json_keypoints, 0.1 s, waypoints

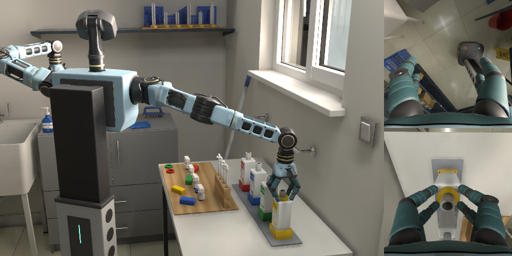R -1 -774 174, 0 0 -100, -48 88 0, 36, tips 18 -26 131, 19 26 131, -19 26 131, -19 -26 131. L 340 409 436, 0 0 -100, 0 -100 0, 112, tips 19 66 131, 19 -66 131, -19 -66 131, -19 66 131. Base. Camera -1424 -888 840, 91 30 -28, 31 -95 0
{"right": {"points": [-0.8, -773.9, 294.0, 12.4, -798.2, 173.9, -14.5, -749.2, 174.0], "thumb": [18.4, -26.0, 130.8], "index": [18.6, 26.2, 131.4], "middle": [-18.6, 25.7, 130.8], "ring": [-18.6, -25.9, 130.9]}, "left": {"points": [340.4, 409.0, 556.2, 340.3, 343.2, 436.2, 340.3, 474.9, 436.2], "thumb": [18.6, 66.1, 131.0], "index": [18.6, -66.1, 131.0], "middle": [-18.6, -66.1, 131.0], "ring": [-18.6, 66.1, 131.0]}, "base": [0.0, 0.0, 0.000]}

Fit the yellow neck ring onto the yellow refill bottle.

{"right": {"points": [-1.0, -773.9, 313.7, 13.3, -800.2, 193.6, -15.8, -747.2, 193.8], "thumb": [18.4, -30.0, 130.8], "index": [18.6, 30.2, 130.4], "middle": [-18.6, 29.7, 130.8], "ring": [-18.6, -29.9, 130.9]}, "left": {"points": [341.0, 409.9, 555.8, 340.9, 344.0, 435.8, 340.9, 475.7, 435.8]}}
